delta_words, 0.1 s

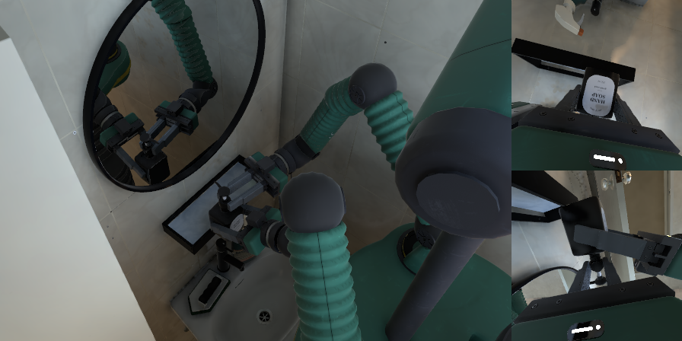R -64 877 629, -76 1 -65, 65 -1 -76, 28. L -68 944 622, -71 43 56, -62 0 -78, 65. Base. Camera 2218, 0 77 63, 100 0 0

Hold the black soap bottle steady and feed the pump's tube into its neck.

R up 6 near 1 tipaway 2 tipright 2 close 28 L right 1 up 2 tipaway 0 close 10 B500500500
